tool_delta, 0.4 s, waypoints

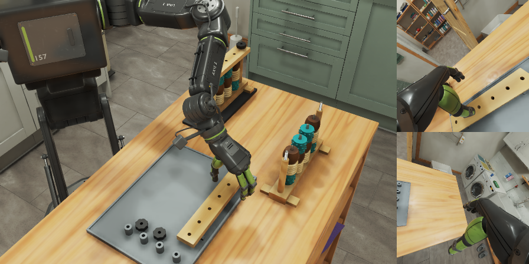R -440 597 609, 0 100 0, 34 0 -94, 96, tips 15 -12 123, 21 106 124, 4 106 125, -13 107 122, -28 104 102. L 64 834 740, 0 100 0, -79 0 61, 76, tips 15 -1 124, 24 -92 125, 7 -93 125, -10 -40 66, -21 -39 59. Base. Camera 938, -1 66 75, 100 2 0

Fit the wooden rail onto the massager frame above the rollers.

R500500500 L522532533500500491501t500500500i500500500m500500500r500500499l500500500
